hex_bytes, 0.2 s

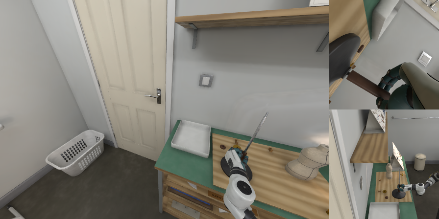R 404 482 362, 90 8 42, -43 0 90, 16, tips 14 32 123, 24 63 125, 6 63 125, -10 43 56, -22 41 51. Base. Camera 612, 1 51 86, 100 -1 0

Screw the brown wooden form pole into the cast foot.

800800800800800800D147DA67E89A81A8D48418018B7842800800800800800800800800800
